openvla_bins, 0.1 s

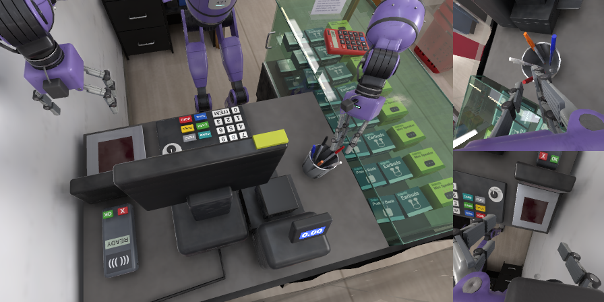R -359 -112 636, -3 43 90, -97 21 -13, 128. L 371 -21 778, -13 84 53, -70 -45 55, 25. Camera 819, 3 -43 -90

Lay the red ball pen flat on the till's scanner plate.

128 128 128 128 128 128 255 128 128 129 128 128 128 50
